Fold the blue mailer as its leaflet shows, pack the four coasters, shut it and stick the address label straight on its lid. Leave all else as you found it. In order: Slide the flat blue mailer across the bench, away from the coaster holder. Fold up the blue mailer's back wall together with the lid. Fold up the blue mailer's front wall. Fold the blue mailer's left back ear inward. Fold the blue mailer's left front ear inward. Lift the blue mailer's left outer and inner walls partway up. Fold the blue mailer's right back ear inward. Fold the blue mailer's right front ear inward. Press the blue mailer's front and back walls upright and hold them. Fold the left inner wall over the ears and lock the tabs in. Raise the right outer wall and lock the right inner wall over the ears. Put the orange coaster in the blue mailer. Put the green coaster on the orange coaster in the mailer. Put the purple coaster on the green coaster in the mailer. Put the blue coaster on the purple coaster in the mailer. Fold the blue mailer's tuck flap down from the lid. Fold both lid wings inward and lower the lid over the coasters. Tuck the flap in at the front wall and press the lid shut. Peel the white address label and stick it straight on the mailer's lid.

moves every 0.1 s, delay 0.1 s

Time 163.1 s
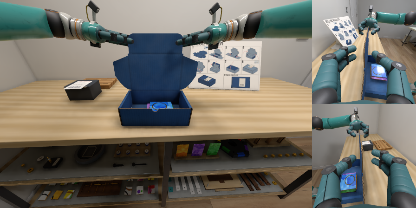C530 R525499362403520511511500599036t500473645i512526647m488526646e587487281 L477499361597521509510500400036t500527646i512474647m488474647e415489282 E500530

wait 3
L499500500
hold
hold
Rt500501500i500499500 Lt500499500i500501500m500501500
Rt500505500i500495500m500496500 Lt500494500i500505500m500505500
hold
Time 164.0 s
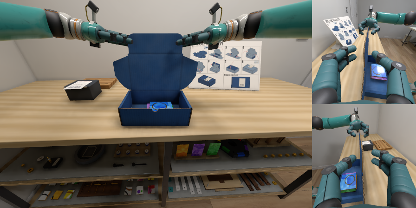C530 R525499362403520511511500599032t500475645i512524647m488524646e587487281 L477499361597521509510500400031t500524646i512476647m488476647e415489282 E500530

Rt500505500i500495500m500496500 Lt500495500i500505500m500505500
Rt500505500i500495500m500496500 Lt500494500i500505500m500505500
Rt500505500i500495500m500496500 Lt500495500i500505500m500505500
Rt500505500i500495500m500496500 Lt500495500i500505500m500505500
Rt500505500i500495500m500496500 Lt500495500i500506500m500505500
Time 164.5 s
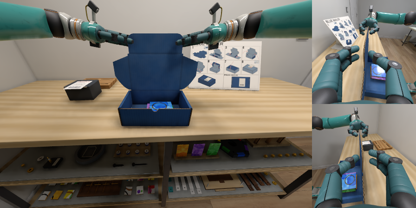C530 R525499362403520511511500599020t500482645i512517647m488519646e587487281 L477499361597521509510500400018t500517646i512483647m488482647e415489282 E500530

Rt500505500i500495500m500496500 Lt500495500i500506500m500505500
Rt500505500i500495500m500496500 Lt500495500i500506500m500505500
Rt500505500i500495500m500496500 Lt500495500i500506500m500505500
Rt500505500i500495500m500496500 Lt500495500i500506500m500505500
Rt500505500i500495500m500496500 Lt500495500i500506500m500505500
